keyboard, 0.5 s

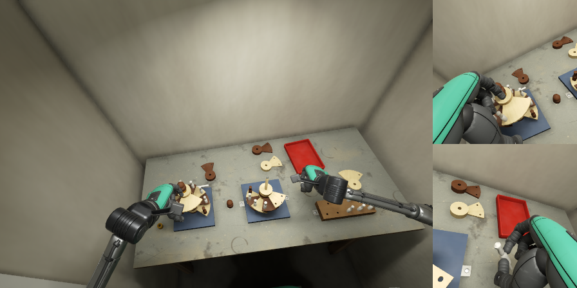R 235 765 373, -19 98 5, 26 0 97, 1, tips 18 34 106, 19 57 108, 7 45 68, -9 41 60, -21 40 54. L -181 606 244, 26 97 3, 11 0 -99, 42, tips 15 -8 124, 15 -86 125, 6 -44 74, -10 -40 66, -22 -39 59. Base. Camera 1741, -9 79 61, 99 12 0

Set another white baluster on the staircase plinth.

R> a46 r16 s24 i6 e12 j16 x1
